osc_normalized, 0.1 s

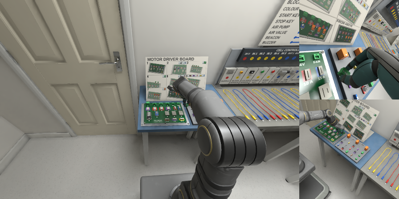R 489 -98 79, 0 -1 -100, 51 -86 0, 3, tips 13 27 104, 13 50 105, 6 37 53. Base. Camera 23 154 550, 74 -5 -67, -6 -100 0

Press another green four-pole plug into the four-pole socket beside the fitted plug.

[0.032, 0.084, 0.001, -0.002, -0.014, 0.099, 1.00, 0.000, 0.000, 0.000, 0.000, 0.000, 0.000, 0.000, 0.000, 0.000, 0.000, 0.000, 0.000]
